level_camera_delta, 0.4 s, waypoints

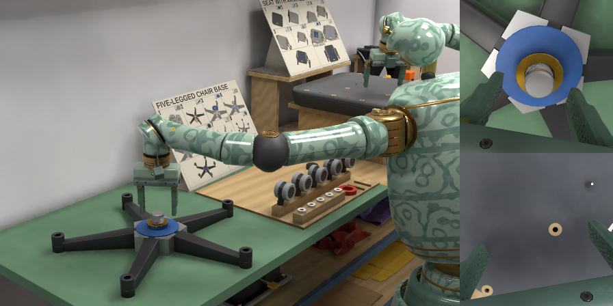R 530 484 2171, -2 97 23, 100 0 10, 110. L -180 664 1497, -1 100 1, -100 -1 8, 70. Base. Camera 758, 0 32 95, 100 0 0

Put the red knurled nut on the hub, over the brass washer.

R500500500 L550444570500533500500 B500500500
